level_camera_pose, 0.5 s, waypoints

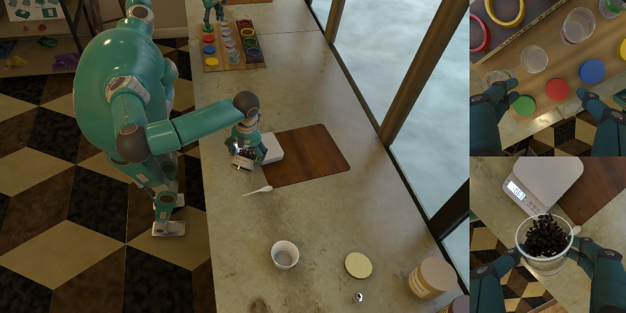R 47 852 686, 4 100 5, 91 -1 -41, 62, tips 0 -43 145, 12 37 146, -12 36 146. L -87 891 1538, 12 99 -4, -45 2 -89, 92, tips 0 55 146, 12 -54 147, -12 -54 147. Base. Camera 983, 1 78 63, 100 -1 0
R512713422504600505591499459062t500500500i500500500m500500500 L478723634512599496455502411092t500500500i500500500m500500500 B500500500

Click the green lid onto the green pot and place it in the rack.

R512713422504600505591499459048t500539488i500468491m500468491 L469727655502600502455503411092
